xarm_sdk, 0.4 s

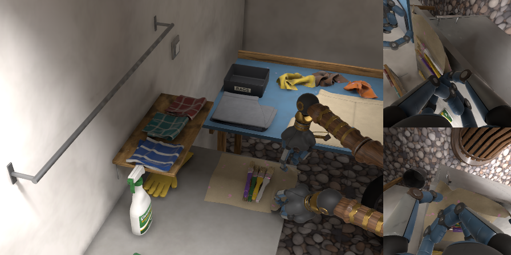R 378 -291 959, 9 8 -99, 46 88 11, 45, tips 0 -28 175, -26 0 109, 0 37 178, 16 0 140. L 374 -60 959, 54 -50 -68, -78 1 -63, 0, tips 0 1 172, -27 0 110, 0 -13 180, 15 0 140. Base. Camera 279 1205 2206, 27 -76 -59, -95 -32 -1
right.set_servo_cartesian([378.2, -290.8, 959.0, 173.5, 2.5, 151.9])
right.set_gripper_position(197)
right.move_thumb(0.0, -27.5, 174.8)
right.move_index(-26.4, 0.0, 109.4)
right.move_middle(-0.3, 37.4, 178.5)
right.move_ring(16.5, 0.1, 140.5)
left.set_servo_cartesian([374.2, -60.3, 958.7, -137.2, -22.6, -110.0])
left.set_gripper_position(0)
left.move_thumb(0.0, 1.2, 172.4)
left.move_index(-26.7, -0.1, 110.2)
left.move_middle(-0.2, -13.3, 179.5)
left.move_ring(15.3, 0.4, 139.7)
base.move(0.0, 0.0, 0.0)

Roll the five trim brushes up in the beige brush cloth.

right.set_servo_cartesian([369.1, -289.7, 959.6, 166.8, 1.9, 145.0])
right.set_gripper_position(196)
right.move_thumb(0.0, -27.7, 174.9)
right.move_index(-26.1, 0.0, 113.4)
right.move_middle(-0.3, 37.5, 178.4)
right.move_ring(23.5, 0.1, 129.5)
left.move_thumb(0.0, 1.0, 172.0)
left.move_index(-26.2, -0.2, 114.3)
left.move_middle(0.1, -2.9, 173.6)
left.move_ring(21.2, 0.3, 129.4)
